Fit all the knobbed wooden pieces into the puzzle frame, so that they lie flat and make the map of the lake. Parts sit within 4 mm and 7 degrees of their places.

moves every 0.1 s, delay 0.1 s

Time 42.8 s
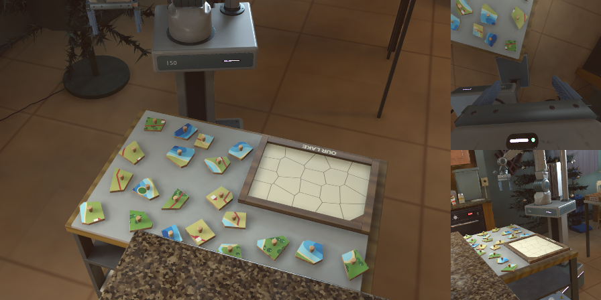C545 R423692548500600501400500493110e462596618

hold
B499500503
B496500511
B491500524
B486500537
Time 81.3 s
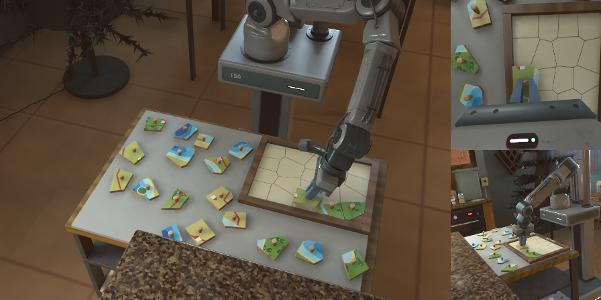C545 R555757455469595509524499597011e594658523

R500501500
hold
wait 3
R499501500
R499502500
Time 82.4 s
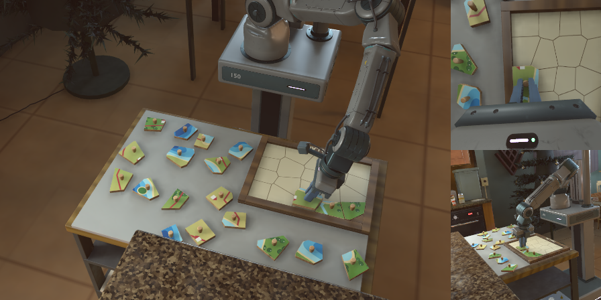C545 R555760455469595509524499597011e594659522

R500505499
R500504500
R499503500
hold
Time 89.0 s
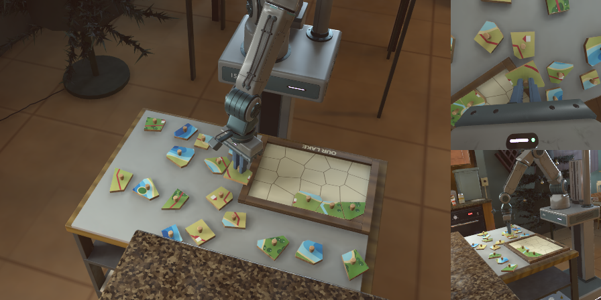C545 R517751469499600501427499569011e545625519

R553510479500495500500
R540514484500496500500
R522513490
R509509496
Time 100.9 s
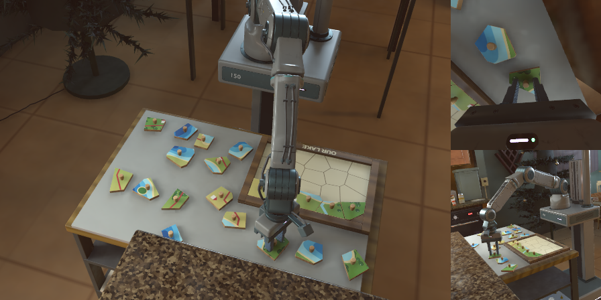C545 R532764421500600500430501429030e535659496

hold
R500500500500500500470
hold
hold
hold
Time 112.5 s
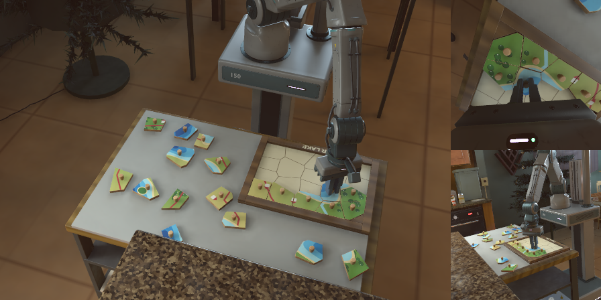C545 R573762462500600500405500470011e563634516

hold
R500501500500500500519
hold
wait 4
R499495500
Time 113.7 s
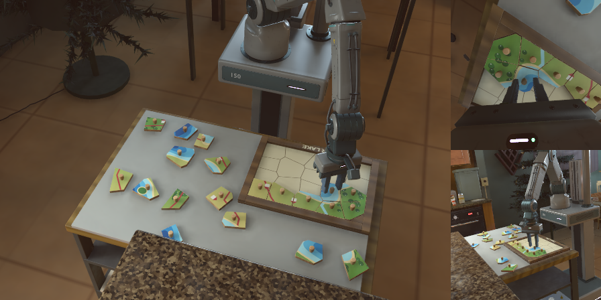C545 R570756461500600500404500471030e561631518

R452489485500507500500e478497495
R439494482500508500500e473501490
R434497480500509500500
R432499480501509500500
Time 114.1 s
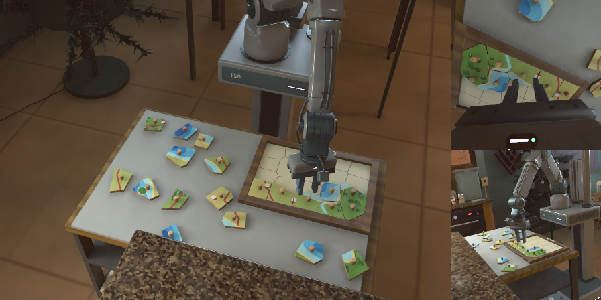C545 R547753453500600500402500482030e550631514

R431500479500509500500
R432500480500509500500
R432500480500510500500
R432500479500510500500
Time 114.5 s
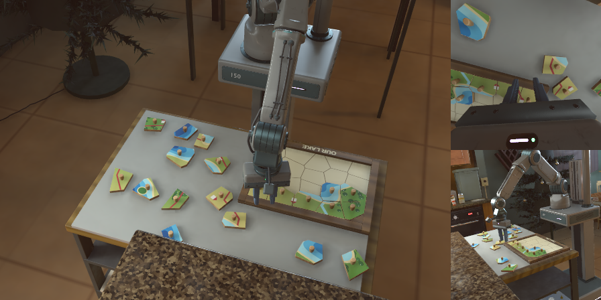C545 R519753444500600501400500496030e535637508

R432500479500509500500
R432500479500509500500
R432501479499509500500
R433505480499509500500
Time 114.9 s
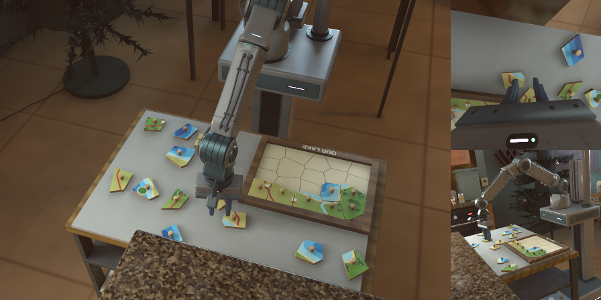C545 R490753434501600501400501509030e519647502

R436509481500509500500
R448513484500508501500
R463515488499505501500
R481515493499502500500
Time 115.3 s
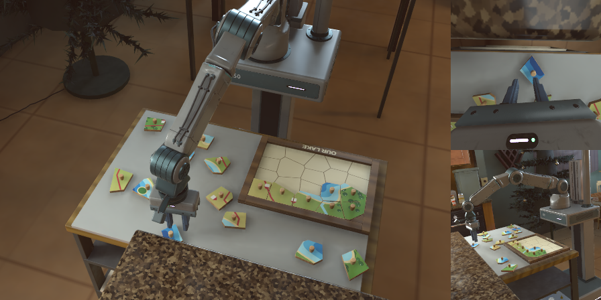C545 R468758427501600501402500520030e505664498

R492515497
R498513499
R500508500
R501504500
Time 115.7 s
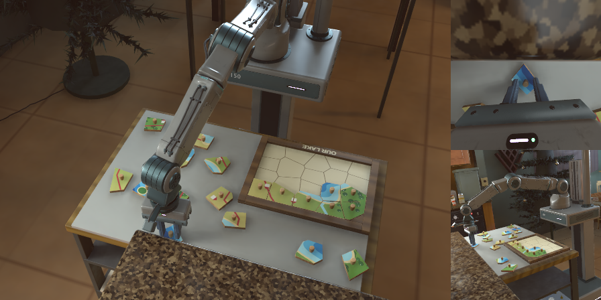C545 R466764426501600501402501521030e503670497

hold
R500500500
hold
hold
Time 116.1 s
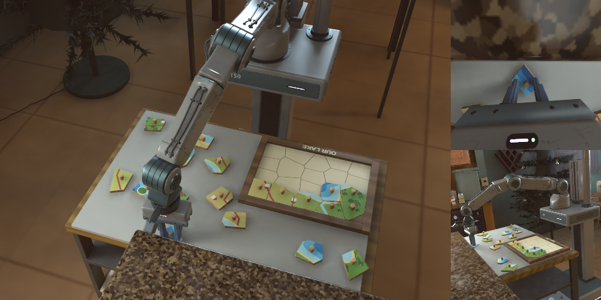C545 R466764426501600500402501520030e503670497

hold
R500500500500501500470
hold
hold
hold
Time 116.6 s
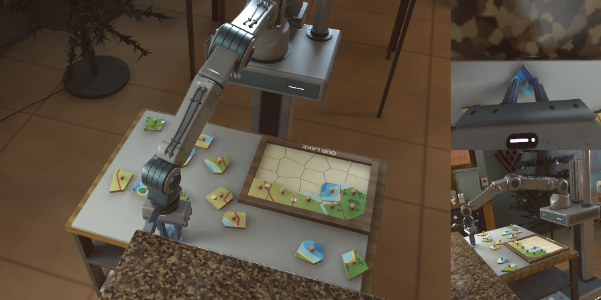C545 R466764426501600500402501521012e503670497

hold
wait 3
R500493500
R501486500
R505478502500503500500e510483502
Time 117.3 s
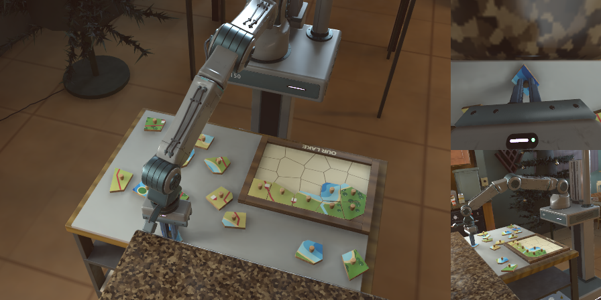C545 R466762426501600500402501521011e503668498

R512475505500508500500
R527476511500519500500
R541482517500530500500
R552490522500537500500
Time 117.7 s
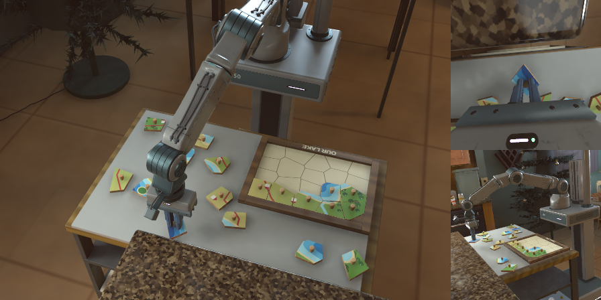C545 R474753429501600500408501540011e514654500

R557497524500540500500
R558500525500542500500
R558500525500543500500
R558500525500543499500
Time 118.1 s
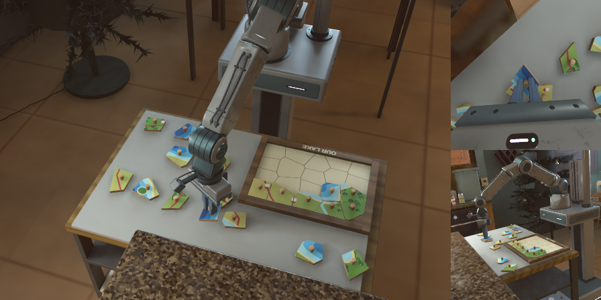C545 R497751440500600499446501584011e534641505

R558500524500542499500e552486515
R558500524500542500500
R559500524501542500500
R558500525501542500500
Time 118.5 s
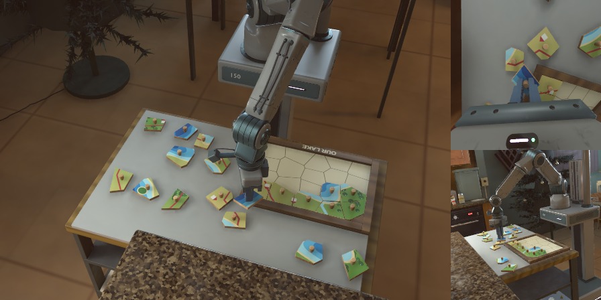C545 R522751451499600499505501600011e556636512

R558500525500542499500
R558502525500542500500
R556505524500541500500
R547511520501535500500
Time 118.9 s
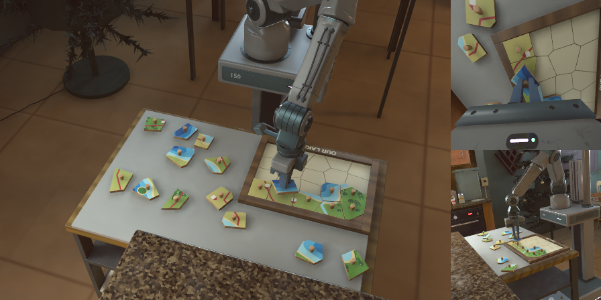C545 R546752462499600500561501579011e576635523

R535514515501526500500
R520513508500515499500
R508509503500507499500
R501505501
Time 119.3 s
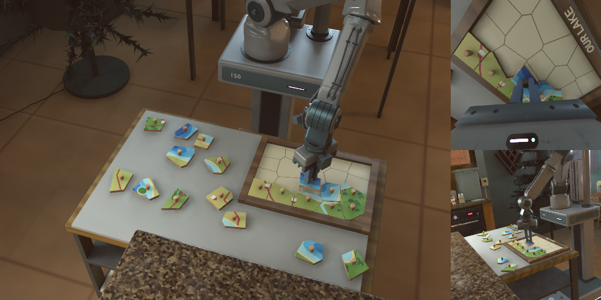C545 R558757468499600501583501555011e583638526

R500503500500500500500e504504500
hold
hold
hold
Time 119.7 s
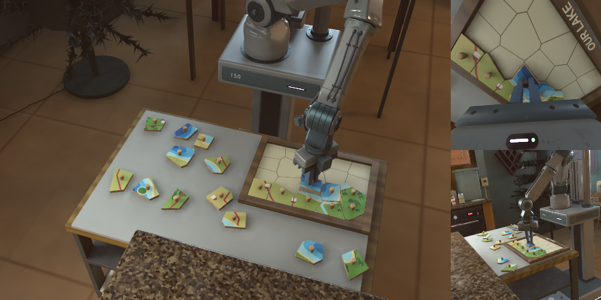C545 R558758468499600501584500555011e584639526

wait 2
R500501500
R500502500
R501503500
R501504500
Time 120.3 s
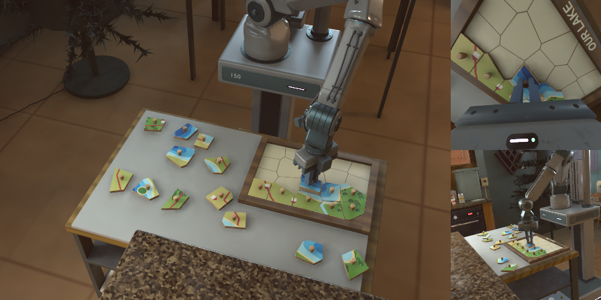C545 R559759468499600501584500555011e584640526

R500505500
R500506500
R500505499
R500504499
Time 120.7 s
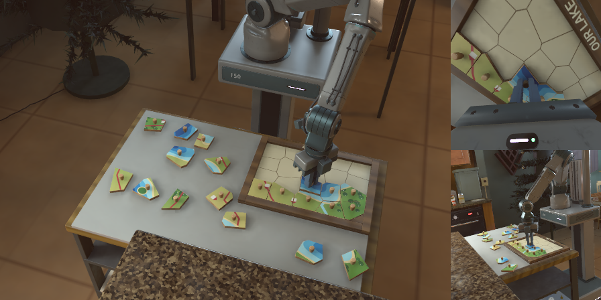C545 R559761468499600501584500555011e584641525

hold
R500501500
hold
hold
R500500500500499500519
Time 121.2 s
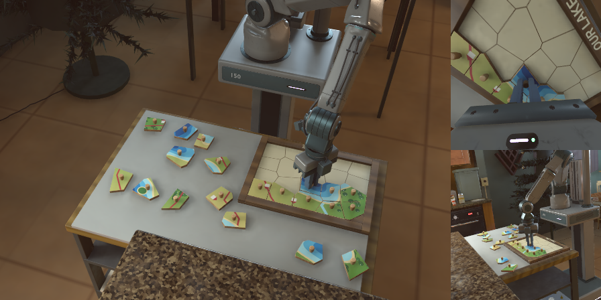C545 R559762468499600501584500555011e584641525

hold
R500500500500500500500
hold
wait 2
R499495500
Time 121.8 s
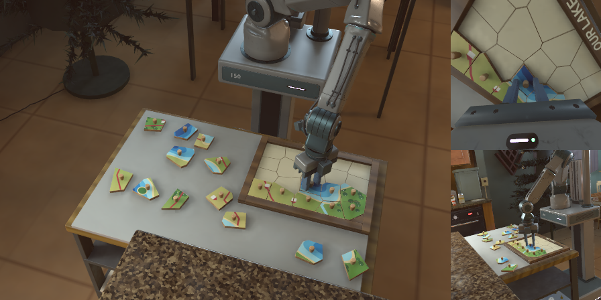C545 R559762468499600501583500555030e584641525

R498490500
R494485500500499500500
R486483500500498500500
R468484500500496500500
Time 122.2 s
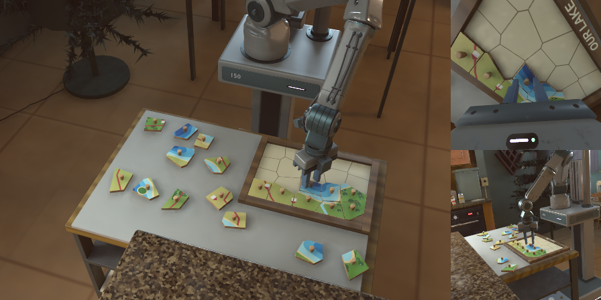C545 R557757467499600501583500556030e582638526

R449488500500493500500
R436494500500491500500
R431498500500490500500
R429500501500490500500e458500478
